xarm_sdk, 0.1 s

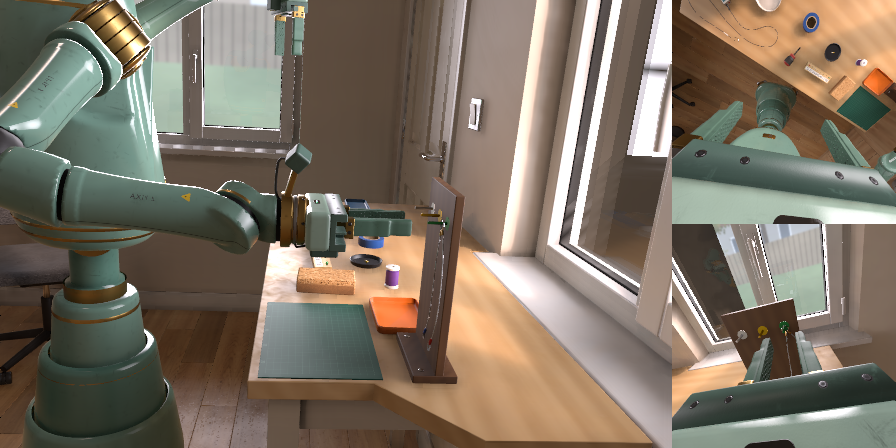R 371 -617 1098, 95 -31 0, -31 -95 0, 32. L 412 -8 1323, 0 0 -100, 0 -100 0, 110. Camera 20 -1213 1279, 39 88 -26, 92 -39 6
right.set_servo_cartesian([370.8, -617.4, 1098.4, -55.3, -89.7, -142.5])
right.set_gripper_position(250)
left.set_servo_cartesian([412.0, -8.3, 1323.1, -180.0, 0.0, 0.1])
left.set_gripper_position(850)

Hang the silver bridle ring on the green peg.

right.set_servo_cartesian([364.6, -615.7, 1097.5, -95.3, -89.4, -102.5])
right.set_gripper_position(443)
left.set_servo_cartesian([412.2, -8.5, 1323.4, -180.0, 0.0, 0.1])
